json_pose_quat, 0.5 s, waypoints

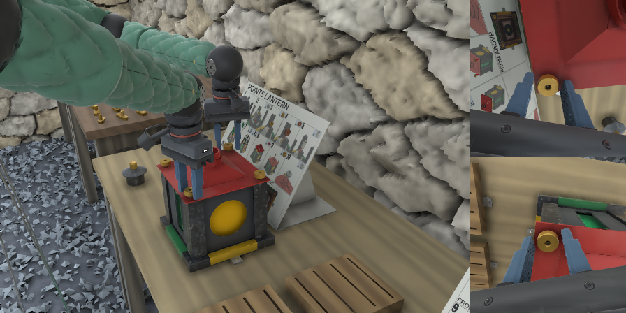R 523 -447 196, 0 0 -100, -33 94 0, 36. L 694 -282 196, 0 0 -100, -93 36 0, 36. Camera 250 -1220 660, 40 81 -43, 89 -46 -4
{"right": {"position": [0.523, -0.447, 0.196], "rotation": [0.002, 0.166, -0.986, -0.002], "gripper": 0.036}, "left": {"position": [0.694, -0.282, 0.196], "rotation": [0.002, 0.568, -0.823, -0.001], "gripper": 0.036}}

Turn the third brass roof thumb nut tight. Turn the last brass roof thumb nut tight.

{"right": {"rotation": [0.002, 0.158, -0.987, -0.003], "gripper": 0.000}, "left": {"rotation": [0.001, 0.561, -0.828, -0.001], "gripper": 0.000}}
